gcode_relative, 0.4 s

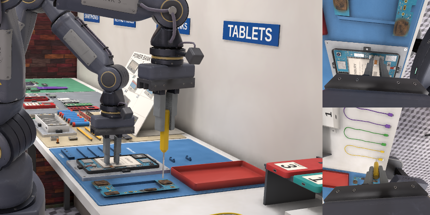R 348 -403 1075, 0 0 -100, -96 -27 0, 15. L 373 -8 892, 0 0 -100, -100 -1 0, 16. Base. Camera -86 -1355 1301, 40 90 -18, 92 -40 4

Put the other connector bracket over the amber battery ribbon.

T1 G91 G1 X0.0 Y0.0 Z0.0 A0.0 B0.0 C0.0 S0.0
T2 G91 G1 X0.2 Y-2.0 Z-3.7 A0.0 B0.0 C0.0 S13.3
